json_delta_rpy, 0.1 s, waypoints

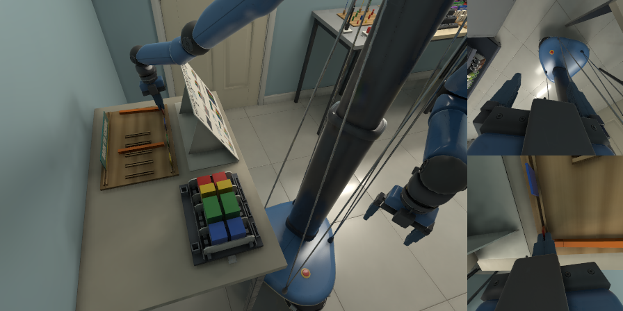R 152 -715 45, -3 23 -97, 82 -55 -16, 3. L 150 223 153, 0 0 -100, 0 -100 0, 94. Base. Camera 645 98 762, -51 -41 -76, -65 76 3

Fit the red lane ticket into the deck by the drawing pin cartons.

{"right": {"position": {"x": 3.4, "y": 0.9, "z": 23.8}, "rotation": {"roll": -0.2, "pitch": 0.0, "yaw": -0.4}, "grip": 0.00}, "left": {"position": {"x": 0.4, "y": -0.7, "z": 0.1}, "rotation": {"roll": 0.1, "pitch": -0.3, "yaw": 0.0}}, "base": {"forward": 0.4, "left": -0.2, "turn_left": 0.0}}
